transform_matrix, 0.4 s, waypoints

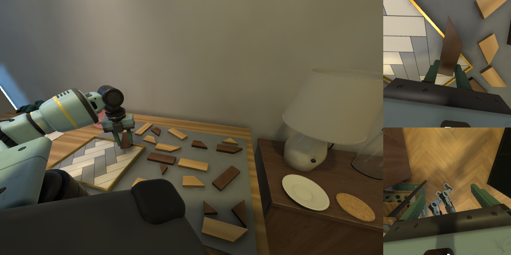R 286 -401 148, 1 -1 -100, -57 -82 0, 110. L 210 638 72, 0 -1 -100, 96 -29 0, 38. Base. Head 55 32. Camera 173 74 450, 49 70 -53, 82 -57 0
right matrix: 0.820 -0.572 0.012 0.286 -0.572 -0.820 -0.009 -0.401 0.015 0.001 -1.000 0.148; gripper: 0.110
left matrix: 0.292 0.956 -0.002 0.210 0.956 -0.292 -0.005 0.638 -0.005 0.000 -1.000 0.072; gripper: 0.038
base: 0.000 0.000 0.000
head: 0.961 0.559

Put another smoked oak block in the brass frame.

right matrix: 0.828 -0.560 0.009 0.286 -0.560 -0.828 -0.011 -0.401 0.014 0.003 -1.000 0.148
left matrix: 0.099 0.995 0.003 0.178 0.995 -0.099 -0.007 0.646 -0.007 0.004 -1.000 0.067; gripper: 0.028
head: 0.944 0.561
